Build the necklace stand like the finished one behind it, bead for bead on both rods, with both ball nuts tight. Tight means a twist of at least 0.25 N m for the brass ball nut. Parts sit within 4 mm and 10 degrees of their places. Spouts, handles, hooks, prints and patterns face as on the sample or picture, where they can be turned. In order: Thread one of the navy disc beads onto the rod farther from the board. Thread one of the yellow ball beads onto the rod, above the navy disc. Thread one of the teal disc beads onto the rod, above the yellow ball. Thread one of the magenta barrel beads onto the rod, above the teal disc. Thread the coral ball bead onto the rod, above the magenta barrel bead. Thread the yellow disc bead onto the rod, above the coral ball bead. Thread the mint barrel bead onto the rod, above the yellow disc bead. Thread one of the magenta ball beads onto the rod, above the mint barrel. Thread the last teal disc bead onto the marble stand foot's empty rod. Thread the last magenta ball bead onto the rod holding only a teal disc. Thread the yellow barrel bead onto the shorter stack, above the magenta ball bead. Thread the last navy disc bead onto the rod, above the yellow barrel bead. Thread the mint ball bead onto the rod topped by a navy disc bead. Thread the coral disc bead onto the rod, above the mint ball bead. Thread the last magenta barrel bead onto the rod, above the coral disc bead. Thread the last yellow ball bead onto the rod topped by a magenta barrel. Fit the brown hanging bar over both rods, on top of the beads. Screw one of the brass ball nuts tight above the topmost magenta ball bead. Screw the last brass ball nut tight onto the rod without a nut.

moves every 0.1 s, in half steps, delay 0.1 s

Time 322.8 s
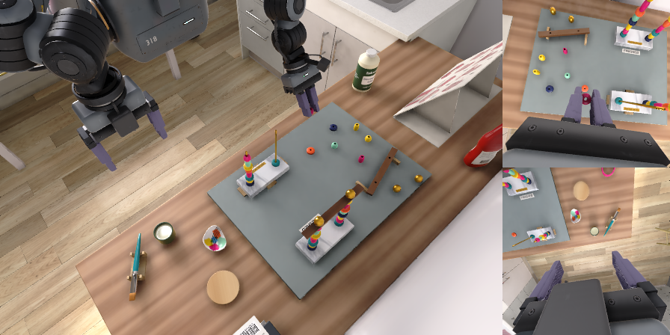C557 R440618339500600500423500437094e410559409 L530677409529587459418501443019e545597498

L427458453499536502500e481478474
L429468457500534500500
L437482460500532500500
L448494469499528502500
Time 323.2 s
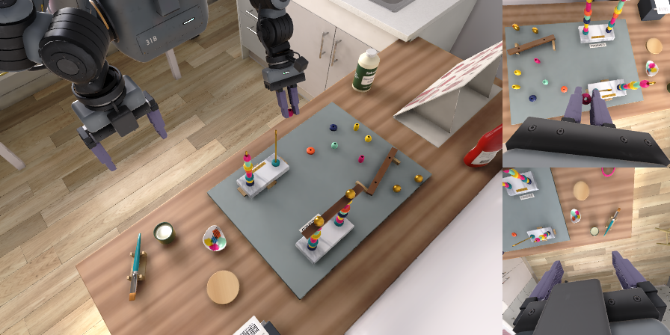C557 R440618339500600500423500437094e410559409 L514667399517587453406501467019e541592492

L464502478499522502500
L480504487500514500500
L490504493
L496504498
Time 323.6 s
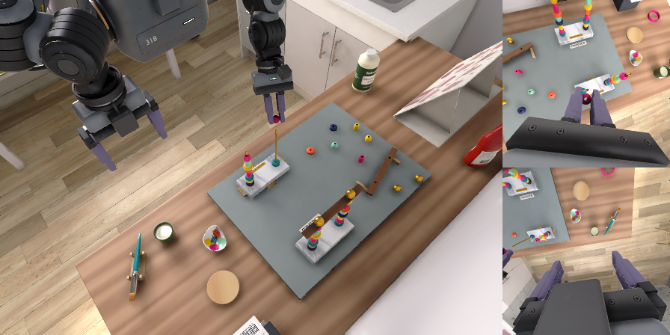C557 R440618339500600500423500437094e410559409 L506667394508587451401500483019e539593488

L500506500
hold
hold
L500502500
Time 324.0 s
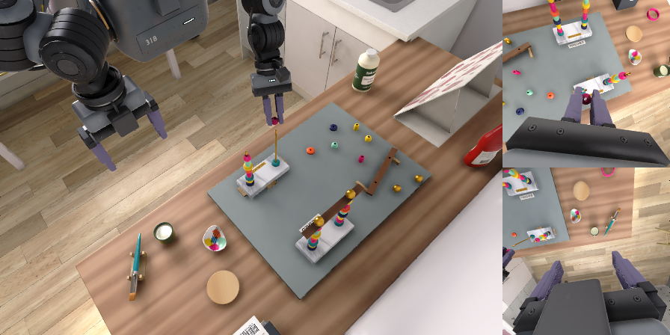C557 R440618339500600500423500437094e410559409 L505668394508587451401500484019e539593488

hold
hold
hold
L503500493
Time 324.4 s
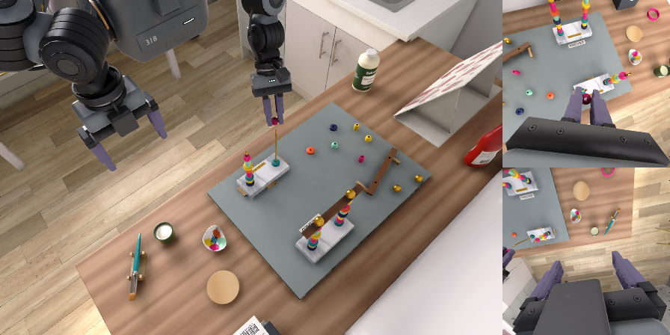C557 R440618339500600500423500437094e410559409 L505668394508587451401500484019e539593488

L504500485
L503500482
L503502484
L501504487
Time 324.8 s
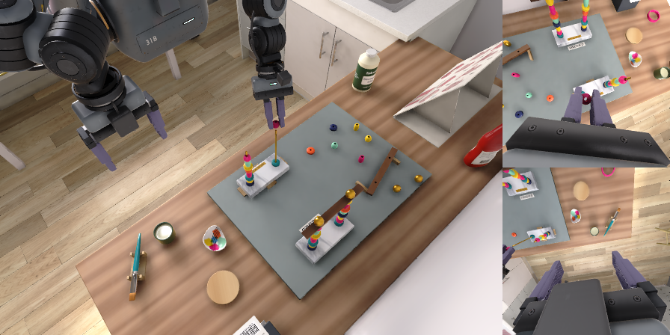C557 R440618339500600500423500437094e410559409 L506668391508587451401500484019e539594486

L501506494
L500512500
L500518500
L500530500
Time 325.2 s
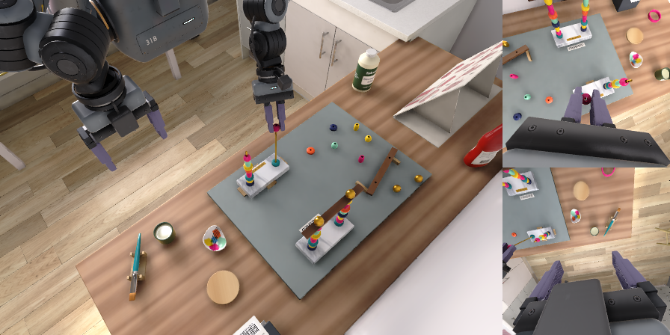C557 R440618339500600500423500437094e410559409 L506671390508587451401500484019e539595485

L500546500e505518493
L500572500e508532491
L500592500e509548484
L500604500e510556482
